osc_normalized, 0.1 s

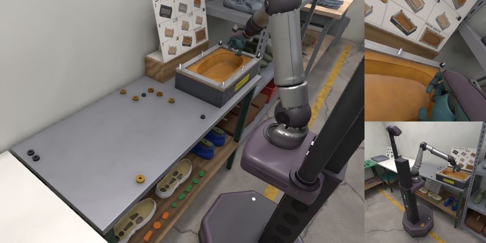R 466 -375 973, 0 0 -100, 87 -50 0, 19, tips 17 23 107, 17 70 108, 7 43 74, -10 41 66, -22 39 59. Base. Camera 0 777 1509, 42 -65 -64, -81 -59 7

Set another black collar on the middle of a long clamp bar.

[0.072, 0.127, 0.002, 0.000, 0.000, 0.000, 0.61, 0.000, 0.000, 0.000, 0.000, 0.000, 0.000, 0.000, 0.000, 0.000, 0.000, 0.000, 0.000, 0.000, 0.000, 0.000, 0.000, 0.000, 0.000]
